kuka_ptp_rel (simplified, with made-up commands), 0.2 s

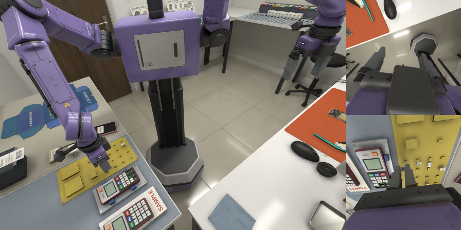R joints 136 21 11 110 127 41 76, 471 -255 48, 0 0 -100, -83 -56 0, 14. L joints 157 -14 -53 117 51 -74 -43, 349 471 257, 0 0 -100, 0 -100 0, 94. Torso joints 778. Base. Camera 807 -6 559, -74 3 -67, 11 99 -7

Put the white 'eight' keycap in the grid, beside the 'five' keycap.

R: PTP_REL {A1 -2.46, A2 -3.86, A3 4.15, A4 -4.43, A5 1.72, A6 2.83, A7 3.16}
R: GRIP(9.9)
